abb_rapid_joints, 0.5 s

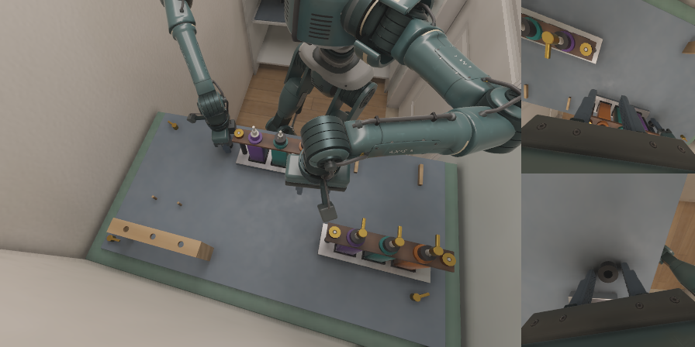R joints 99 4 -124 82 -74 59 107, 463 2 24, 0 0 -100, -61 -79 0, 46. L joints 116 66 -103 100 102 -99 -105, 439 359 244, 0 0 -100, 66 -75 0, 41. Torso joints 428. Base. Camera 608 463 783, -19 -36 -91, -77 64 -9
T_ROB_R: MoveAbsJ [99.3,4.4,-124.2,82.0,-73.6,58.8,107.4], vmax, fine, tool0;
T_ROB_R: g_MoveTo 46.2;
T_ROB_L: MoveAbsJ [116.2,66.0,-103.4,99.5,102.1,-99.0,-105.4], vmax, fine, tool0;
T_ROB_L: g_MoveTo 41.0;
Set_torso [428.0];
Set_base [0.0,0.0,0.0];

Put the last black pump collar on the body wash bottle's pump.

T_ROB_R: MoveAbsJ [100.0,4.7,-123.8,82.5,-73.3,59.3,106.9], vmax, fine, tool0;
T_ROB_R: g_MoveTo 25.9;
Set_base [0.0,-0.1,0.0];
